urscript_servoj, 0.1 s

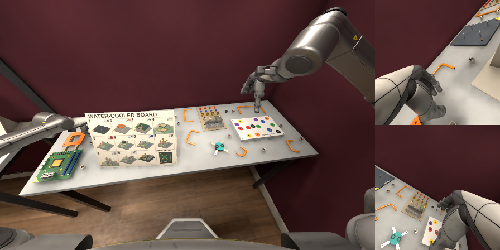R joints 57 70 -26 119 -112 96 -128, 548 -252 1160, 0 0 -100, 100 0 0, 104, tips 9 -10 133, 25 112 135, 7 113 135, -11 113 131. L joints 31 77 -50 86 84 -32 -2, 634 573 857, 0 0 -100, -97 25 0, 31, tips 15 -27 134, 25 -74 135, 7 -74 135, -10 -44 72. Torso joints 762. Base. Camera 135 0 1460, 68 -1 -73, -1 -100 0
servoj([0.9997, 1.2190, -0.4499, 2.0802, -1.9513, 1.6672, -2.2333]) # right
rq_move(0) # right
set_thumb([0.009, -0.010, 0.133]) # right
set_index([0.025, 0.112, 0.135]) # right
set_middle([0.007, 0.113, 0.135]) # right
set_ring([-0.011, 0.113, 0.131]) # right
servoj([0.5390, 1.3479, -0.8704, 1.4929, 1.4584, -0.5600, -0.0358]) # left
rq_move(178) # left
set_thumb([0.015, -0.027, 0.134]) # left
set_index([0.025, -0.074, 0.135]) # left
set_middle([0.007, -0.074, 0.135]) # left
set_ring([-0.010, -0.044, 0.072]) # left
set_torso([0.762])
set_base([0.000, 0.000, 0.0000])

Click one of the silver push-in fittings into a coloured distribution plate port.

servoj([0.9994, 1.2199, -0.4491, 2.0817, -1.9507, 1.6675, -2.2323]) # right
servoj([0.5250, 1.3855, -0.8597, 1.5346, 1.4636, -0.5598, -0.0192]) # left
set_thumb([0.015, -0.026, 0.134]) # left
